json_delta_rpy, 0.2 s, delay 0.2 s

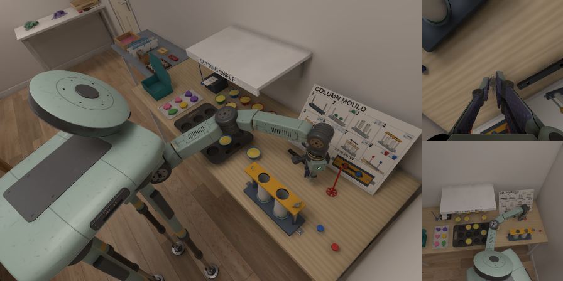R 533 -554 894, 1 0 -100, 84 55 0, 12. Base. Camera -51 -628 1764, 49 48 -73, 54 -82 -18

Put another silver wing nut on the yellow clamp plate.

{"arm": {"position": {"x": -18.7, "y": 28.0, "z": 30.4}, "rotation": {"roll": -0.1, "pitch": 0.3, "yaw": 2.4}, "grip": 0.00}}
